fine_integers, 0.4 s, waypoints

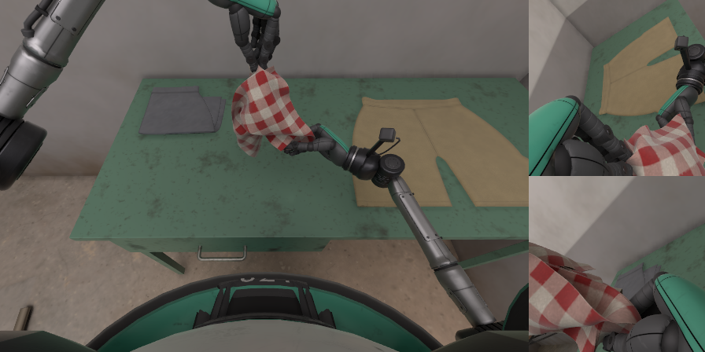R 436 -56 1011, -12 99 -9, 99 12 0, 0, tips 14 42 126, 23 50 125, 2 48 126, -13 47 122, -28 49 109. L 471 8 1190, 2 -8 -100, -30 95 -9, 0, tips 14 -37 126, 21 -50 126, 4 -51 126, -12 -47 122, -27 -49 109. Base. Head 0 56. Camera 79 0 1425, 54 0 -84, 0 -100 0
43595,-5634,101102,-11880,-13319,-10797,0,1437,4176,12554,2294,4973,12545,241,4815,12630,-1265,4714,12165,-2808,4917,10942,47095,811,119036,-4825,30924,-1330,0,1445,-3691,12594,2117,-5047,12560,450,-5076,12624,-1244,-4685,12196,-2712,-4916,10936,0,0,0,2,9789

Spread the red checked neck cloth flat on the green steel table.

43770,-8987,104184,-12977,-14549,-10017,0,1651,6400,11720,1991,3731,12087,415,4112,12273,-1255,4736,12188,-2712,4994,10935,47293,3256,117315,-7057,30441,-1327,0,1737,-6174,11694,2000,-4073,12136,441,-4436,12322,-1242,-4674,12192,-2703,-4914,10937,7,-15,-1,-21,9765
